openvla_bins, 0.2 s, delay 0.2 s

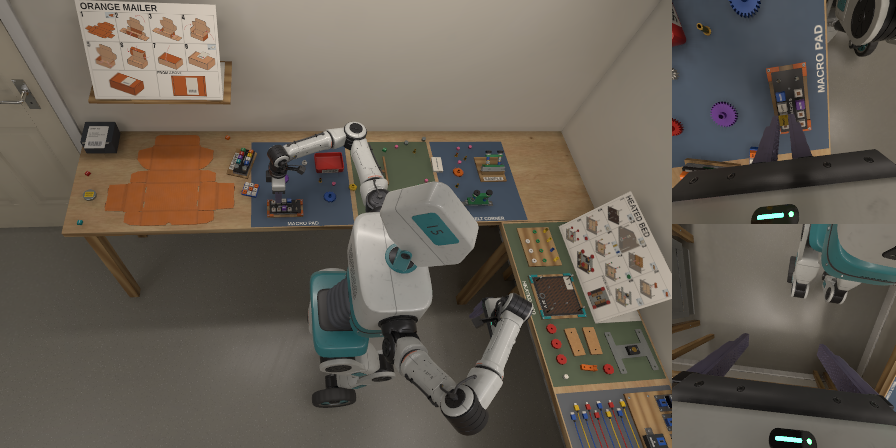R 433 343 1398, -10 50 86, -8 -86 50, 128. L -227 -105 1825, -10 51 86, 9 86 -50, 17. Base. Camera 2394, 10 -51 -86

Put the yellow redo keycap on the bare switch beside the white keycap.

128 128 128 128 128 128 255 127 131 132 129 129 128 0 128 128 128
